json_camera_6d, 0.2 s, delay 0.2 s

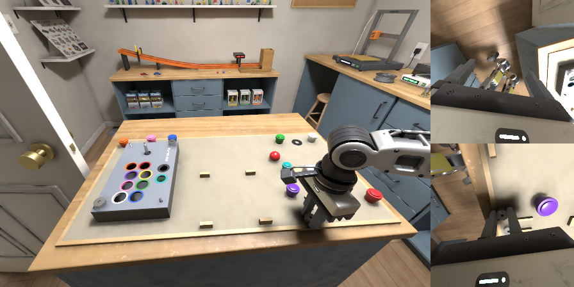R 227 174 430, 0 81 59, -16 -59 79, 22. L -409 187 124, 0 80 59, 42 -54 73, 110. Base. Camera 418, 0 -81 -59
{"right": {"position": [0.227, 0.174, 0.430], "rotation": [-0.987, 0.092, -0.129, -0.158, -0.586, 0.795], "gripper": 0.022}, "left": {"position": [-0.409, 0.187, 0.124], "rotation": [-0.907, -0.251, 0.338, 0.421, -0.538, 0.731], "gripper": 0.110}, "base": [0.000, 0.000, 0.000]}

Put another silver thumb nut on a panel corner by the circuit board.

{"right": {"position": [0.217, 0.132, 0.400], "rotation": [-0.971, 0.139, -0.194, -0.239, -0.577, 0.781], "gripper": 0.016}, "left": {"position": [-0.409, 0.187, 0.124], "rotation": [-0.907, -0.251, 0.338, 0.421, -0.538, 0.731], "gripper": 0.110}, "base": [0.000, 0.000, 0.000]}
